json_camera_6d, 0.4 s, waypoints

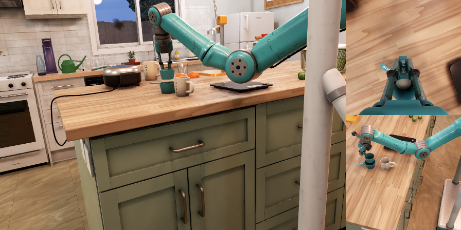R -29 -204 1178, 8 81 59, 99 -14 5, 17. Camera 1103, -7 -97 -25
{"arm": {"position": [-0.029, -0.204, 1.178], "rotation": [-0.122, -0.577, 0.808, 0.989, -0.139, 0.050], "gripper": 0.017}}

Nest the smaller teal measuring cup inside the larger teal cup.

{"arm": {"position": [-0.028, -0.174, 1.189], "rotation": [-0.120, -0.585, 0.802, 0.988, -0.148, 0.040], "gripper": 0.013}}
